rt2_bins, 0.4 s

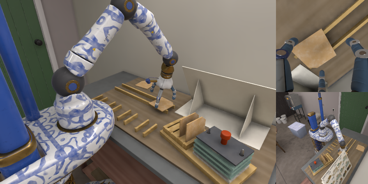R 525 -58 851, 4 24 -97, 92 37 13, 136, tips 0 -76 147, 66 38 147, -66 38 146. Base. Camera -169 -596 1360, 61 64 -47, 71 -71 -4

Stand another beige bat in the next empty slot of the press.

0 127 125 126 131 128 129 11 128 128 128 128 128 128 128 128 128 128 128 128
